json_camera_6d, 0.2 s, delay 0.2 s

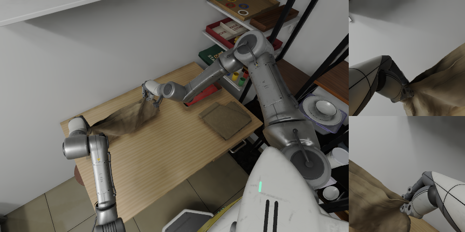R -148 -101 965, -32 38 87, -64 -76 10, 0, tips 17 40 135, 28 51 135, 8 54 137, -11 51 131. L -402 58 854, -11 24 96, 49 86 -16, 0, tips 17 -39 135, 19 -55 135, 8 -52 136, -12 -51 132. Base. Camera 1087, 2 -56 -83
{"right": {"position": [-0.148, -0.101, 0.965], "rotation": [-0.696, 0.528, -0.486, -0.644, -0.759, 0.098], "gripper": 0.000, "thumb": [0.017, 0.040, 0.135], "index": [0.028, 0.051, 0.135], "middle": [0.008, 0.054, 0.137], "ring": [-0.011, 0.051, 0.131]}, "left": {"position": [-0.402, 0.058, 0.854], "rotation": [0.866, -0.451, 0.216, 0.487, 0.859, -0.159], "gripper": 0.000, "thumb": [0.017, -0.039, 0.135], "index": [0.019, -0.055, 0.135], "middle": [0.008, -0.052, 0.136], "ring": [-0.012, -0.051, 0.132]}, "base": [0.000, 0.000, 0.000]}

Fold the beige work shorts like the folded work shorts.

{"right": {"position": [-0.150, -0.103, 0.966], "rotation": [-0.696, 0.528, -0.486, -0.644, -0.759, 0.097], "gripper": 0.000, "thumb": [0.020, 0.069, 0.122], "index": [0.021, 0.038, 0.129], "middle": [0.006, 0.044, 0.131], "ring": [-0.011, 0.052, 0.131]}, "left": {"position": [-0.403, 0.056, 0.855], "rotation": [0.867, -0.450, 0.216, 0.486, 0.860, -0.158], "gripper": 0.000, "thumb": [0.021, -0.070, 0.122], "index": [0.021, -0.038, 0.129], "middle": [0.006, -0.043, 0.131], "ring": [-0.012, -0.052, 0.131]}, "base": [-0.001, -0.001, 0.000]}
